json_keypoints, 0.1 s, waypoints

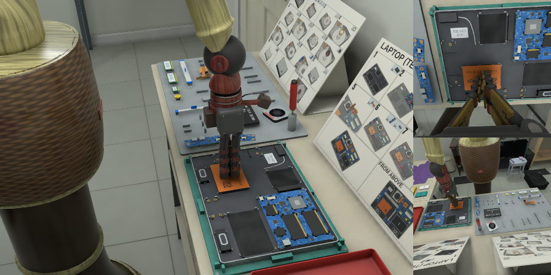R 490 -191 892, 1 -1 -100, 9 -100 1, 1. Camera 384 -1005 1539, 6 82 -56, 99 -10 -5
{"arm": {"points": [488.4, -189.9, 1011.6, 488.7, -180.3, 891.6, 490.6, -201.2, 891.7]}}

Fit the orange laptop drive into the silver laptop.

{"arm": {"points": [489.8, -189.2, 1006.0, 489.0, -176.7, 885.9, 491.5, -203.5, 886.1]}}
